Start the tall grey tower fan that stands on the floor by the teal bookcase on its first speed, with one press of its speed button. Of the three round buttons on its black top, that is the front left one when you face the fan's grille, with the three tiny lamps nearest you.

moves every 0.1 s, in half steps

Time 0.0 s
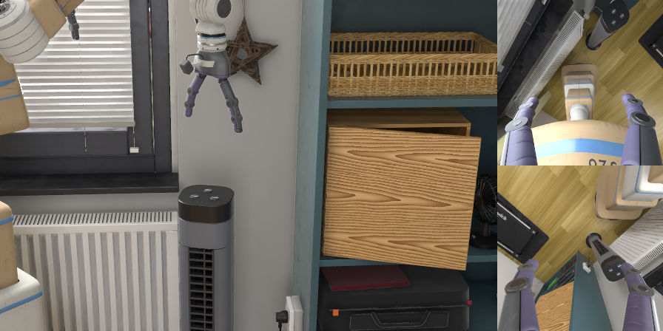C521 R481636667500600500428500569126t500426646i500574647e431547681 L390601722500600500572500431126t500575646i500426647e335526740

R496496499 L496498499
Rt500508503i500496502
Rt500531510i500481507
Rt500564508i500458510
Rt500587492i500447507
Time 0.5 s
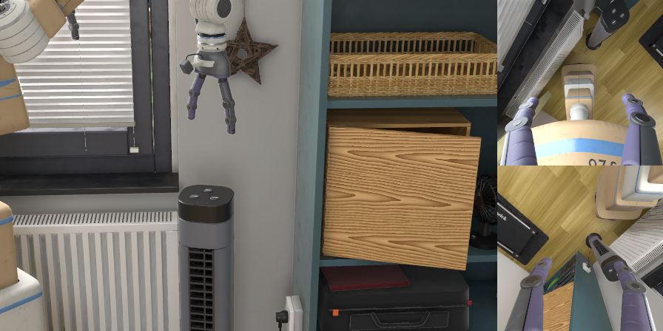C521 R481636667500600500428500569083t500457656i500557653e431547681 L390601722500600500572500431126t500575646i500426647e335526740

Rt500582476i500451502
Ri500470499
Rt500525484i500492500
Rt500513491i500482498
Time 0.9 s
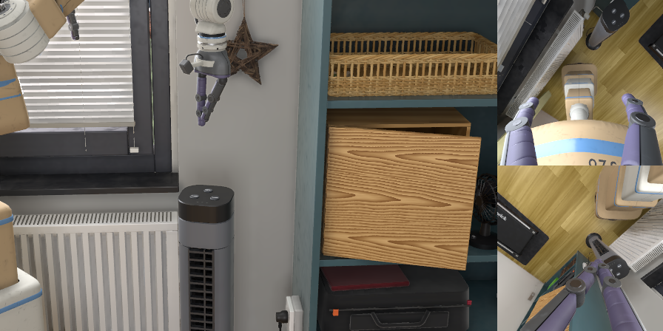C521 R481636667500600500428500569000t500523643i500533658e431547681 L390601722500600500572500431126t500575646i500426647e335526740

Rt500506493i500470488
Rt500491500i500474472
Rt500480501i500481457
Rt500480501i500486460
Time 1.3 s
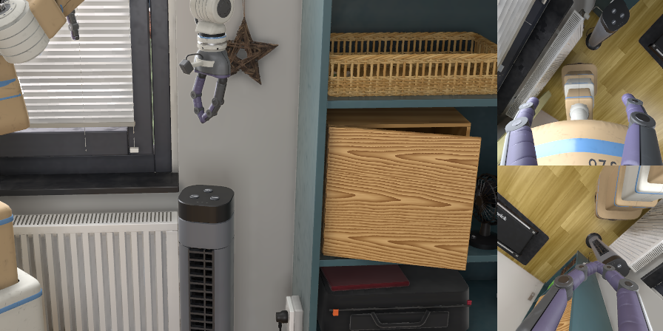C521 R481636667500600500428500569000t500518640i500527644e431547681 L390601722500600500572500431126t500575646i500426647e335526740

Ri500486466
Rt500492501i500499485
Rt500497501
Rt500499501i500500498
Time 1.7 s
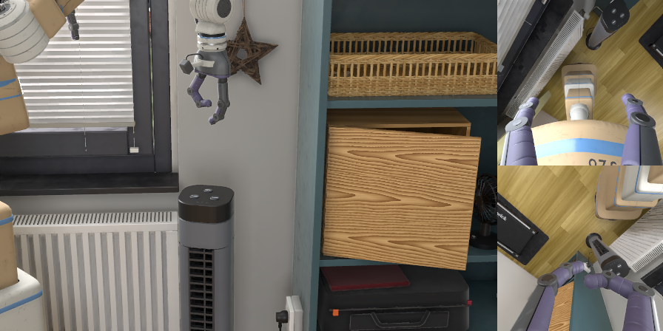C521 R481636667500600500428500569000t500498645i500513610e431547681 L390601722500600500572500431126t500575646i500426647e335526740

R493508512503496497500t500501500 L494498502
R490526532507492496500t500501500i500499499 L491498505
R484544553511486495500t500501500 L490498507
R481556570515482494500 L490498507
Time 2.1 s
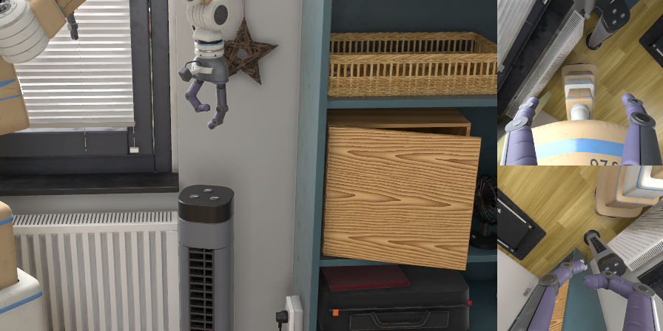C521 R480641674502600504424498565000t500499645i500512609e430550684 L390601723500600500572500431126t500575646i500426647e334526741

R480558576516480491500i500499499 L491498505
R479558579516480491500t500501501
R480560581516480491500
R480560583518480491500
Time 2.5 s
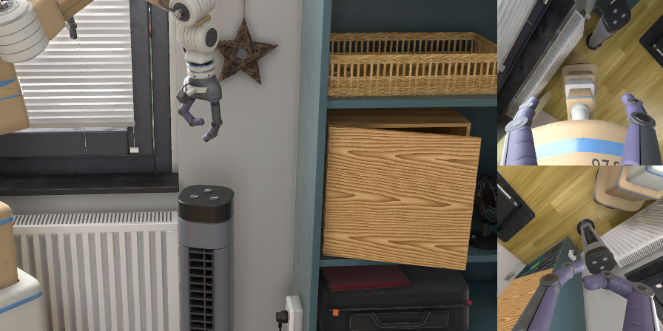C521 R477654690506599516415497553000t500500646i500511609e426559690 L389601724500600500572500431126t500575646i500426647e334526742

R478560581518480491500e497526511
R479560579518480491500e504522505
R481558578518480491500e504532507
R481562578516480491500e507544508
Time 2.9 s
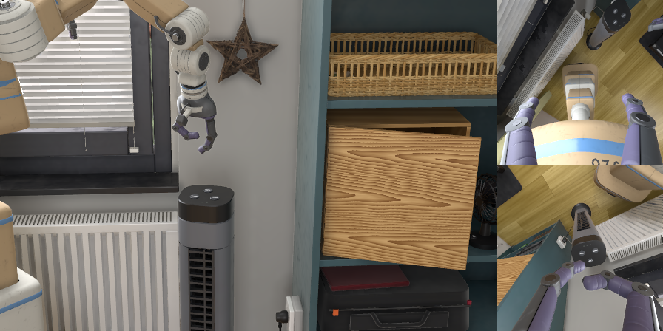C521 R473668708508595529408496539000t500500646i500511608e426565692 L389601724500600500572500431126t500575646i500426647e334526742

R481564578516480491500
R482568576518480491500
R484572567518482491500
R484578561518480491500
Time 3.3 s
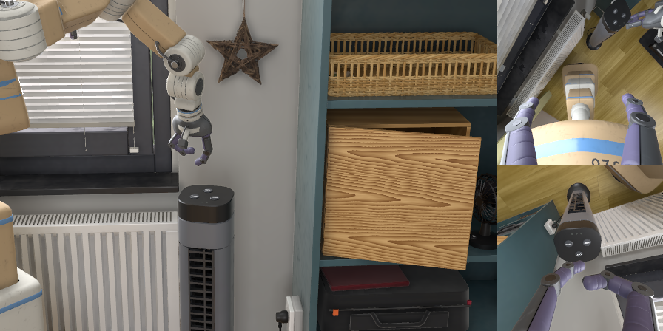C521 R470682724508591541403498525000t500500646i500511608e427577694 L389601724500600500572500431126t500575646i500426647e334526742

R487572548516482491500 L496498499
R490560532512486492500
R494536516507494496500
R497512505
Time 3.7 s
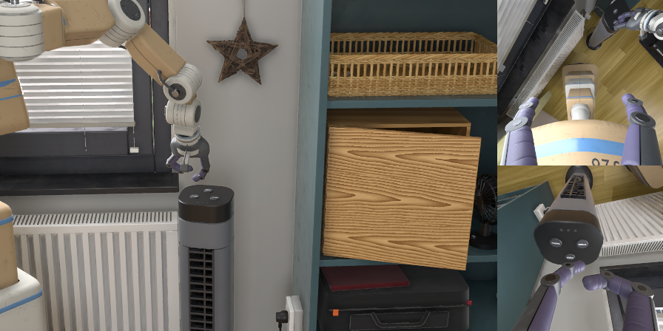C521 R468695732507587549401500515000t500500646i500511608e429590693 L389601724500600500572500431126t500575646i500426647e334526742

hold
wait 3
L496498499
R496494499 L494496500
hold
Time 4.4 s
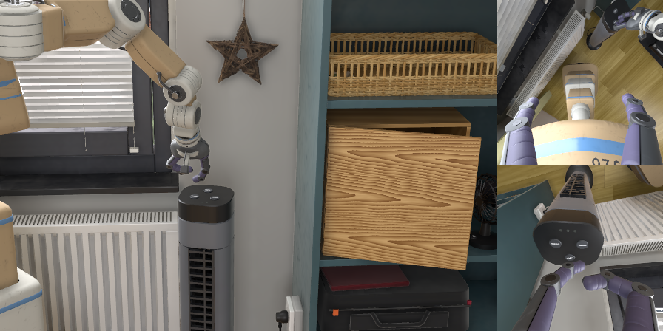C521 R468695732508587549401500516000t500500646i500511608e429590693 L389601724500600500572500431126t500575646i500426647e334526742

R496494499
L496498499
hold
R498500499 L496498499
R499514496e494530500
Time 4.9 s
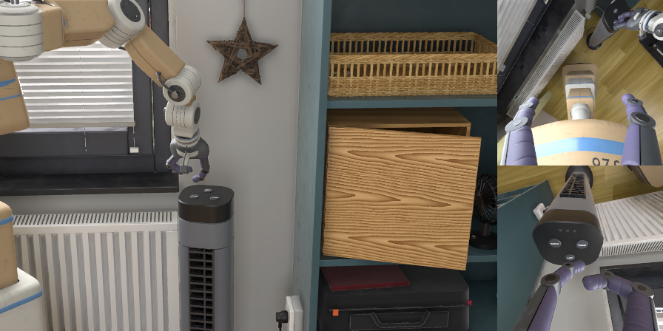C521 R468696732508587549401500516000t500500646i500511608e429590693 L388601724500600500572500431126t500575646i500426647e333525742

R499530496e494542495
R495534497500498500500e500542492
R498528499e505532490
R497522497e505522490
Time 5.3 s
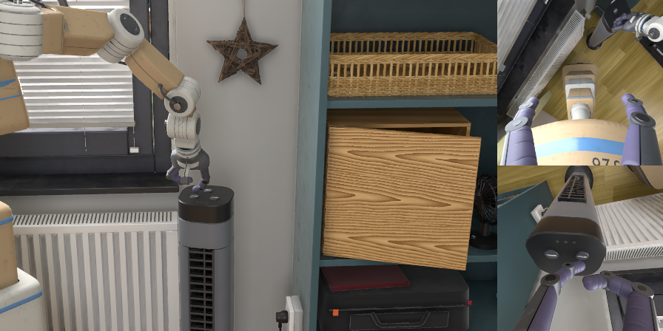C521 R468703731507587549401500515000t500500646i500511608e429598692 L388601724500600500572500431126t500575646i500426647e333525742

R497514497
R498508499
R496506499
Re492514500
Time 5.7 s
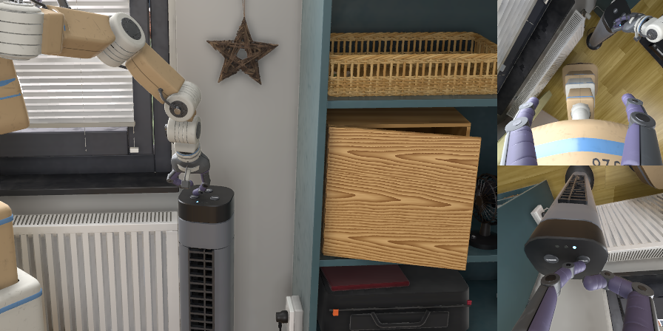C521 R469704731508586550401500515000t500501646i500511608e429600691 L388601723500600500572500431126t500575646i500426647e334525742

R494498500
R494480500
R494456495
R489430484e492434517
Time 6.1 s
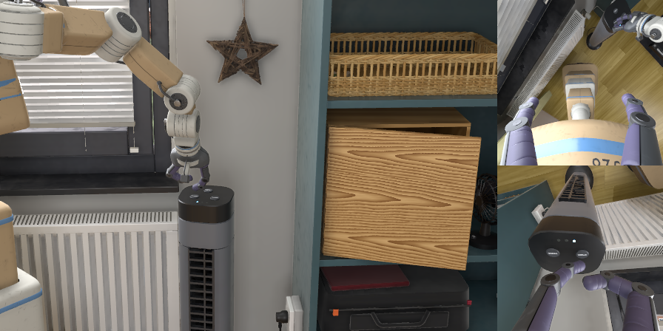C521 R468699731508587550401500515000t500500646i500511608e427597693 L389601724500600500572500431126t500575646i500426647e334525742

R475416470e499412513
R462422455500500500500e504406505
R458432448e502418499
R462454455e505442494
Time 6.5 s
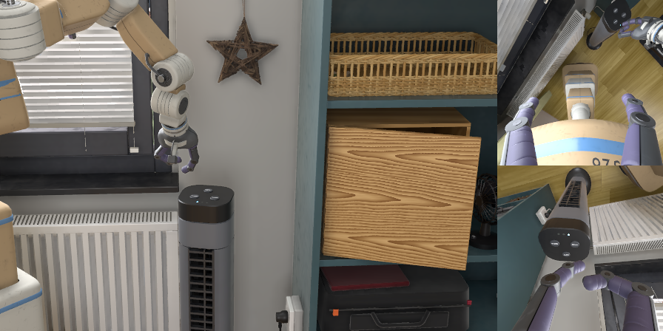C521 R461684722509586550401501516000t500500646i500511608e426579695 L388601724500600500572500431126t500575646i500426647e334525742

R473470470
R485484485
hold
hold
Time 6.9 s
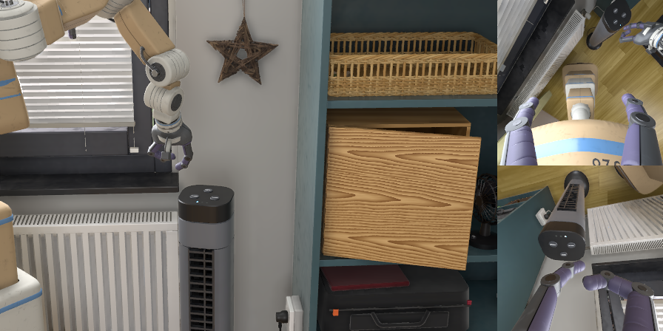C521 R459682719508586550401500515000t500500646i500511608e426574694 L388601724500600500572500431126t500575646i500426647e334525742

hold
hold
hold
hold
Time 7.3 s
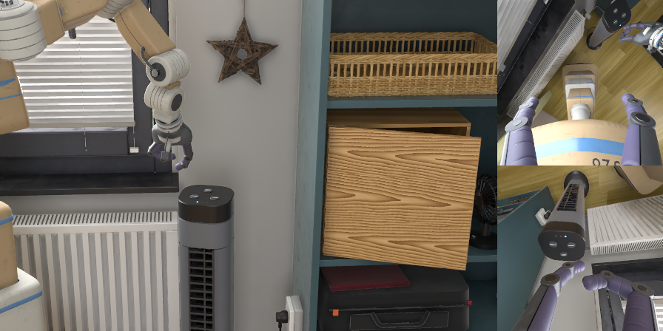C521 R459682719508587550401500515000t500500646i500511608e426574694 L388601724500600500572500431126t500575646i500426647e334525742

hold
hold
hold
hold
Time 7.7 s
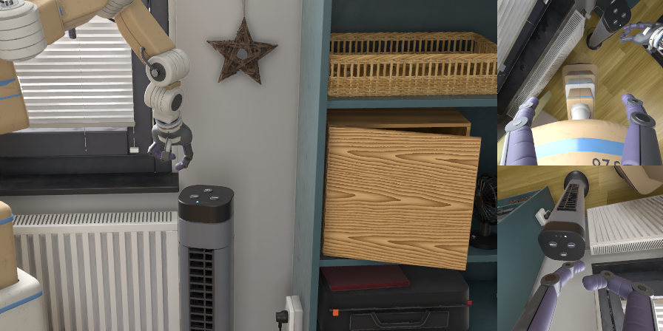C521 R459682719508587550401500515000t500500646i500511608e426574694 L388601724500600500572500431126t500575646i500426647e334525742

hold
hold
hold
hold
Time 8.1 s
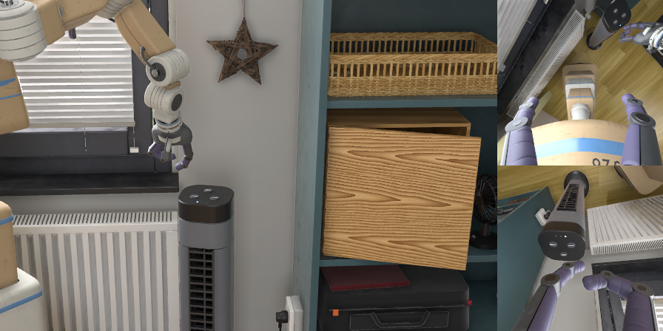C521 R459682719508587550401500515000t500500646i500511608e426574694 L388601724500600500572500431126t500575646i500426647e334525742

hold
hold
hold
hold
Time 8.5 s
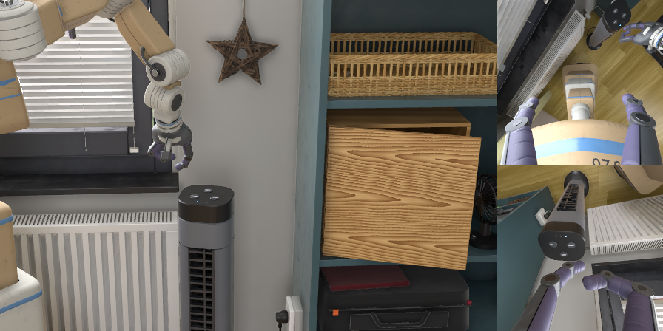C521 R459682719508587550401500515000t500500646i500511608e426574694 L388601724500600500572500431126t500575646i500426647e334525742

hold
hold
Rt500495502i500501505
Rt500476506i500511523
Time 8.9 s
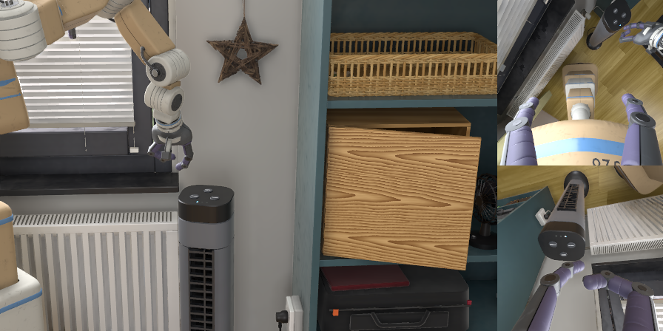C521 R459682719508587550401500515000t500497648i500512612e426574694 L388601724500600500572500431126t500575646i500426647e334525742

Rt500451506i500536537
Rt500439499i500552531
Rt500452494i500547515
Rt500472493
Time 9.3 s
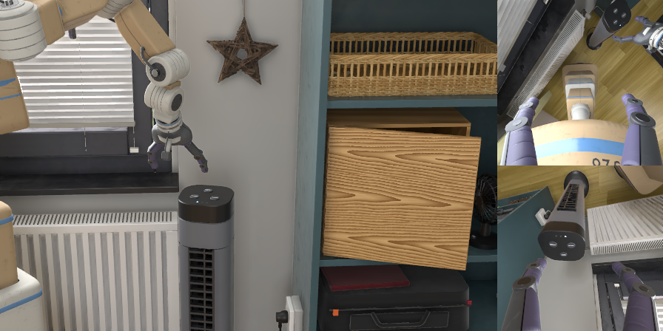C521 R459682719508587550401500515115t500433649i500564648e426574694 L388601724500600500572500431126t500575646i500426647e334525742

Ri500515499
Ri500507499
Rt500497499
Rt500499500
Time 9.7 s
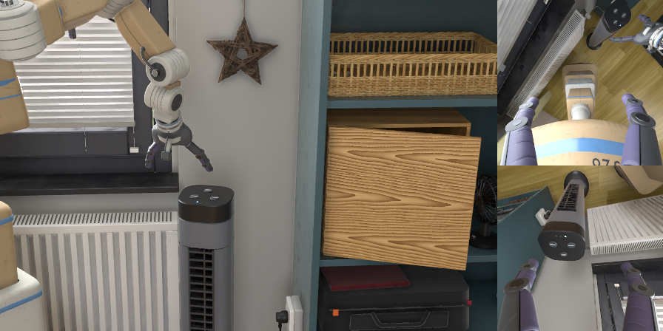C521 R459682719508587550401500515126t500425646i500574647e426574694 L388601724500600500572500431126t500575646i500426647e334525742

hold
Rt500501500
hold
hold
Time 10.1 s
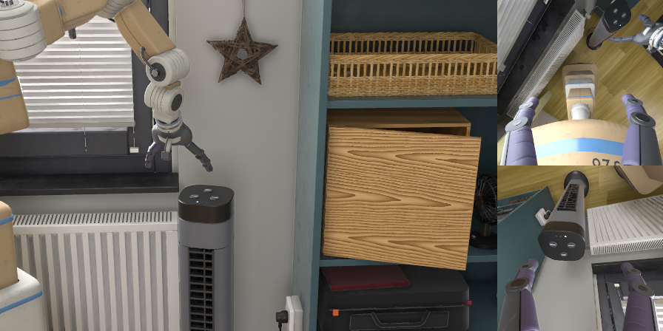C521 R459682719508587550401500515126t500426646i500574647e426574694 L388601724500600500572500431126t500575646i500426647e334525742

hold
hold
hold
hold
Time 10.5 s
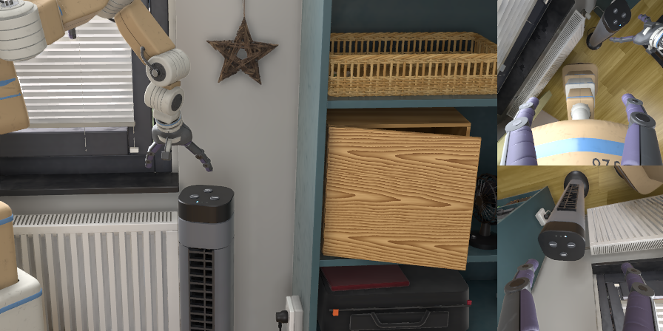C521 R459682719508587550401500515126t500426646i500574647e426574694 L388601724500600500572500431126t500575646i500426647e334525742

hold
hold
hold
hold
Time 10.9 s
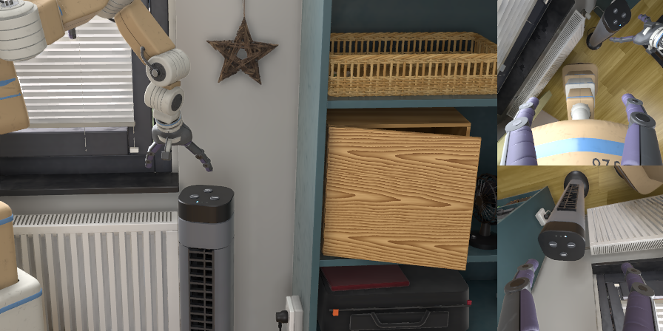C521 R459682719508587550401500515126t500426646i500574647e426574694 L388601724500600500572500431126t500575646i500426647e334525742

hold
hold
hold
hold
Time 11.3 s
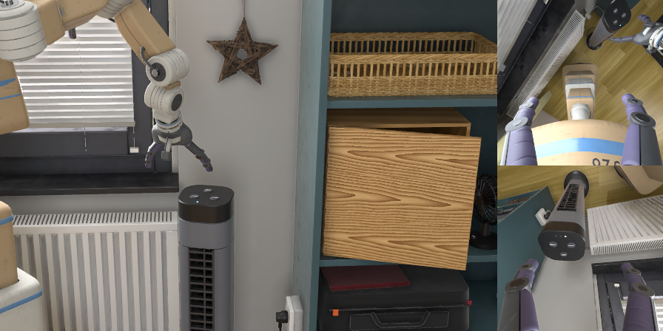C521 R459682719508587550401500515126t500426646i500574647e426574694 L388601724500600500572500431126t500575646i500426647e334525742

done
